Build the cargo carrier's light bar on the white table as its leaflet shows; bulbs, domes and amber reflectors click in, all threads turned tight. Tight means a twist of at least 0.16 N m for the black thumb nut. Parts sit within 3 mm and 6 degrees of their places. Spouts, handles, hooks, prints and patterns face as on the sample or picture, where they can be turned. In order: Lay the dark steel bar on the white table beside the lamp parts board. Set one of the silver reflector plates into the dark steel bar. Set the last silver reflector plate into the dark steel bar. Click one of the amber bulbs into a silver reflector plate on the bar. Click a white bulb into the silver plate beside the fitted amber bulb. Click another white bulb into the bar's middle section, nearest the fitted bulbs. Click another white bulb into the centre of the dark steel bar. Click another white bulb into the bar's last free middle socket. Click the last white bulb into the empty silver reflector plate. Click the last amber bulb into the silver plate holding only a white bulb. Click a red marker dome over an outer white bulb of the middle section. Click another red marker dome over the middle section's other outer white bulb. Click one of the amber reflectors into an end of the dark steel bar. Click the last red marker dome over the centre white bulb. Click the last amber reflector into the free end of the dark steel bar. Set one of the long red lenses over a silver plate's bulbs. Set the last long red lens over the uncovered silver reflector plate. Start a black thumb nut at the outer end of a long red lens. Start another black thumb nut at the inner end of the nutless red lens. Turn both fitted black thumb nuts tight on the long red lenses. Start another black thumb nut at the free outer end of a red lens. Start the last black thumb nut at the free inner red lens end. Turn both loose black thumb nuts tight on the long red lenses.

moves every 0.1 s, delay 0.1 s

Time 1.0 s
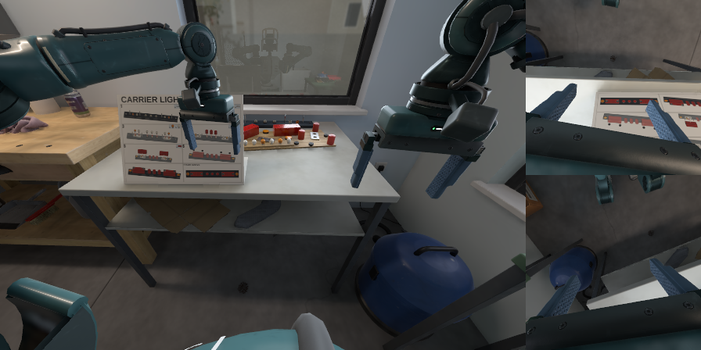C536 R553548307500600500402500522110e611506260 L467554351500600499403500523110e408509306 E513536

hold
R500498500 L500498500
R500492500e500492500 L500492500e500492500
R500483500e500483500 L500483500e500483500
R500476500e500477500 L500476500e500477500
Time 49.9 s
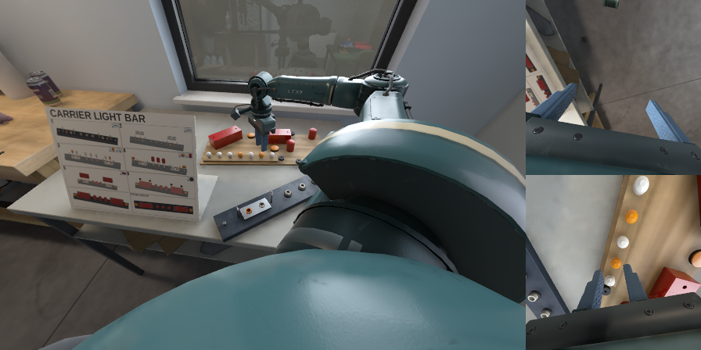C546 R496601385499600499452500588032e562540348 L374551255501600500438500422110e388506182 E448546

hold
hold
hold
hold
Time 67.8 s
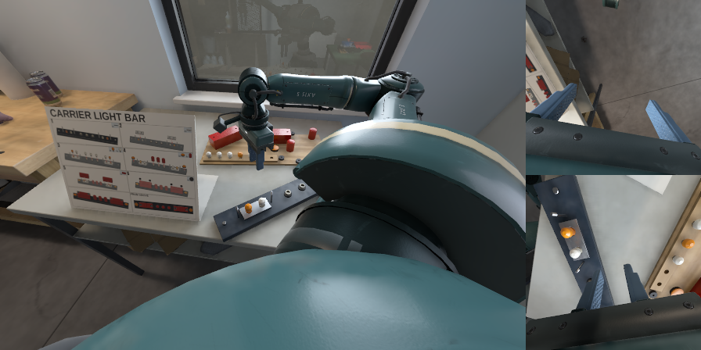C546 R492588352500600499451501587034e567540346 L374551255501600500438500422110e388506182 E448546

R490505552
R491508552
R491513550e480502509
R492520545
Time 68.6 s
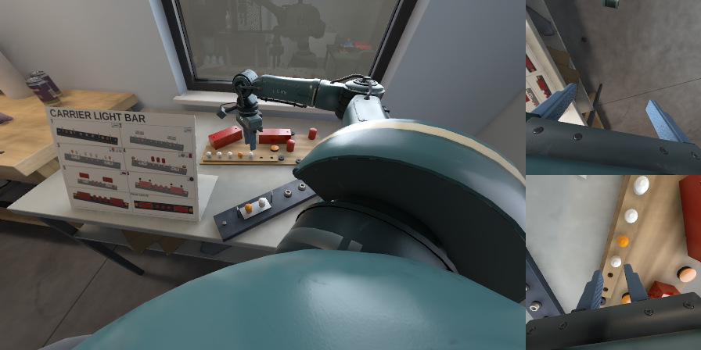C546 R486600385500600499451501587034e553544351 L374551255501600500438500422110e388506182 E448546

R500507501
hold
R500500500
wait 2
R500506500
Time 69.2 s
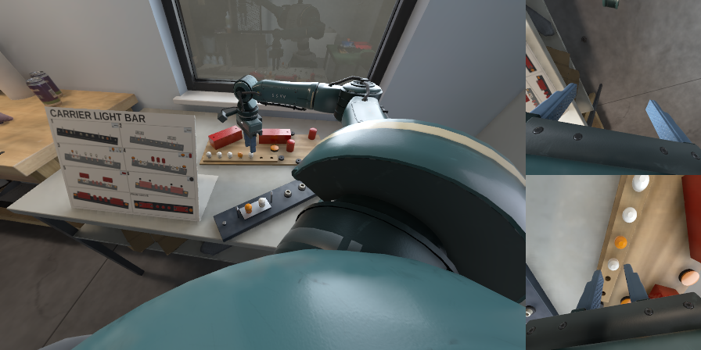C546 R486602385499600499451500587034e553544352 L374551255501600500438500422110e388506182 E448546

R500513500501500501500
R500519500
R500519500
R500516500
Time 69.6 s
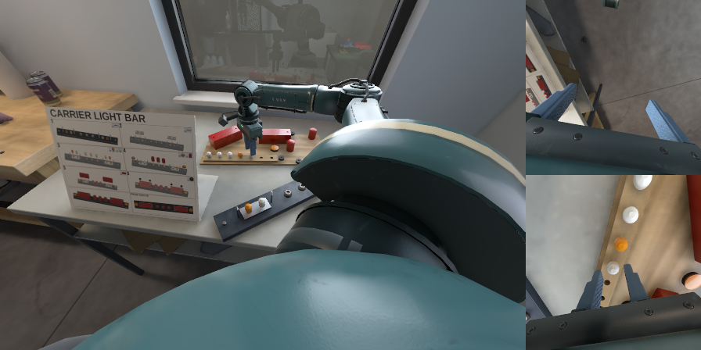C546 R486607385499600500451499587034e553546351 L374551255501600500438500422110e388506182 E448546

R500510500
R500505500
hold
hold
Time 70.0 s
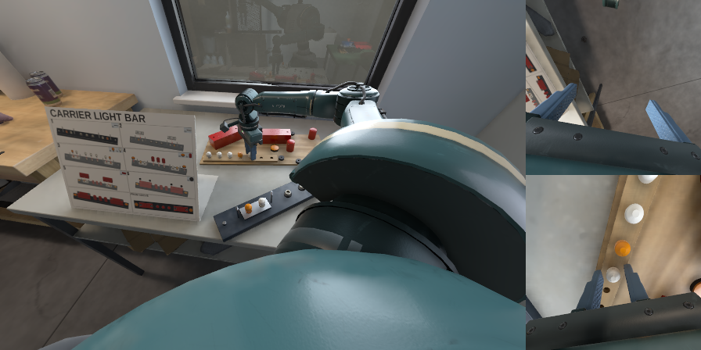C546 R486611385499600500451499587034e553547351 L374551255501600500438500422110e388506182 E448546

R500500500500500500479
hold
hold
hold
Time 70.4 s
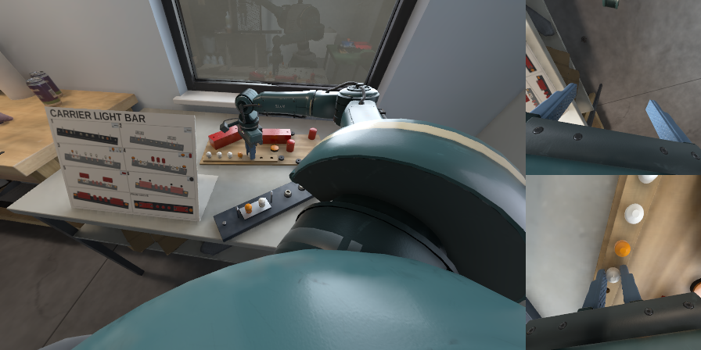C546 R486611385499600500451499587019e553547351 L374551255501600500438500422110e388506182 E448546

hold
hold
R500500500500500500492
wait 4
R500493500
R501485499
R504478494
R509476486
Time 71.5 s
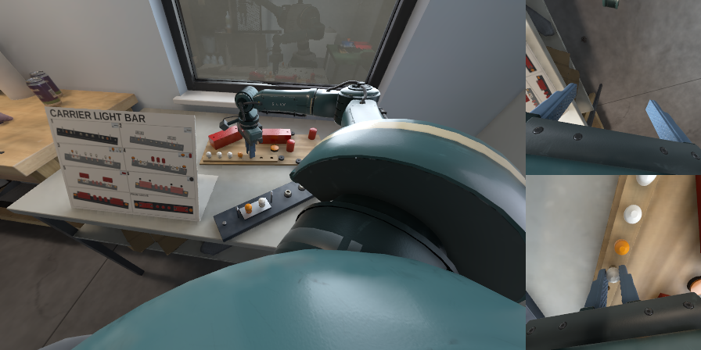C546 R486607385499600500451499587019e555545351 L374551255501600500438500422110e388506182 E448546

R517479475
R524485465
R528493460
R529497458
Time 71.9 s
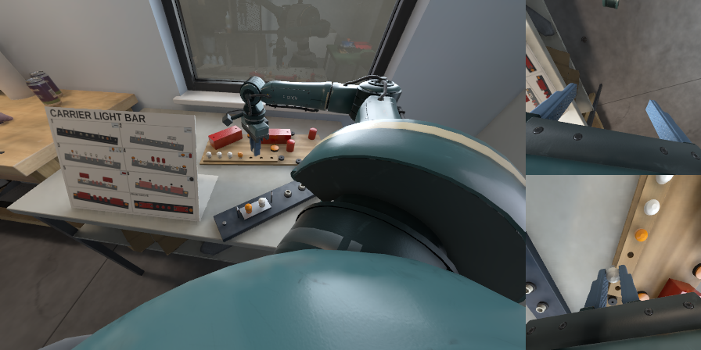C546 R494600373499600501451498587019e567541346 L374551255501600500438500422110e388506182 E448546

R529500457
R530501457
R530501457
R529501457e530489473
